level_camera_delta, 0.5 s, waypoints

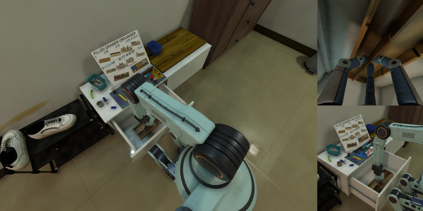R -53 1014 372, 25 94 21, -65 0 76, 12, tips 0 -15 147, 12 7 146, -11 7 146. Base. Camera 1051, 0 89 46, 100 0 0

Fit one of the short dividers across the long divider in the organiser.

R499322501479516532509t500497500i504502500m496502500 B500500500
